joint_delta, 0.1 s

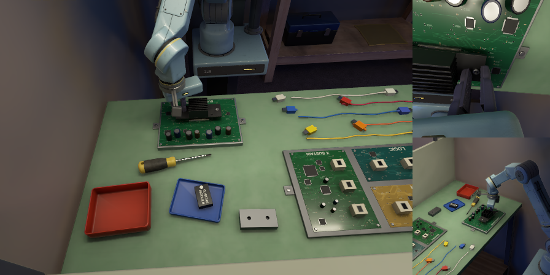R joints 9 33 -12 101 -6 55 120, 549 -155 53, 0 0 -100, 34 -94 0, 15. Torso joints 464. Camera 1055 -79 570, -61 1 -79, 5 100 -3

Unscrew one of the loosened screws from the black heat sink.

R442506415508560505721500
